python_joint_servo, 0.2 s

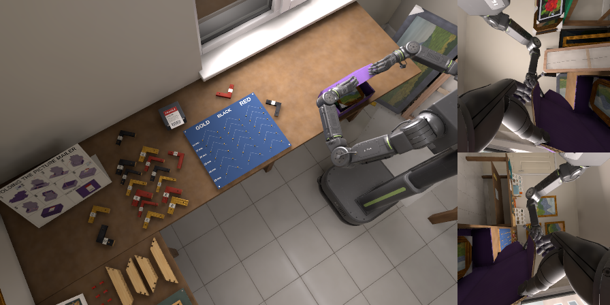R joints 17 38 -32 96 116 -55 -124, 470 -76 992, 50 64 -58, -46 77 45, 66, tips 9 0 105, 18 79 105, 3 78 105, -11 79 103, -23 80 90. L joints 15 36 -27 96 114 -59 -124, 470 90 991, 50 -64 -58, 45 77 -45, 67, tips 9 0 104, 19 -79 106, 3 -78 105, -10 -79 102, -22 -77 91. Torso joints 849. Base. Camera 61 1049 2444, 27 -17 -95, -53 -85 -1
right.servo_j([0.299, 0.657, -0.554, 1.678, 2.024, -0.961, -2.166])
right.gripper.move(0.066)
right.move_thumb(0.009, 0.000, 0.105)
right.move_index(0.018, 0.079, 0.105)
right.move_middle(0.003, 0.078, 0.105)
right.move_ring(-0.011, 0.079, 0.103)
right.move_little(-0.023, 0.080, 0.090)
left.servo_j([0.256, 0.634, -0.465, 1.670, 1.991, -1.030, -2.159])
left.gripper.move(0.067)
left.move_thumb(0.009, 0.000, 0.104)
left.move_index(0.019, -0.079, 0.106)
left.move_middle(0.003, -0.078, 0.105)
left.move_ring(-0.010, -0.079, 0.102)
left.move_little(-0.022, -0.077, 0.091)
torso.move(0.849)
base.move(0.000, 0.000, 0.000)

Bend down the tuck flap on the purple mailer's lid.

right.servo_j([0.296, 0.686, -0.568, 1.682, 2.028, -0.904, -1.960])
right.gripper.move(0.067)
right.move_thumb(0.011, 0.000, 0.104)
right.move_index(0.019, 0.079, 0.105)
right.move_middle(0.003, 0.079, 0.105)
left.servo_j([0.248, 0.661, -0.481, 1.681, 1.989, -0.961, -1.949])
left.move_thumb(0.011, 0.001, 0.104)
left.move_index(0.021, -0.079, 0.106)
left.move_middle(0.003, -0.079, 0.105)
left.move_little(-0.023, -0.080, 0.089)
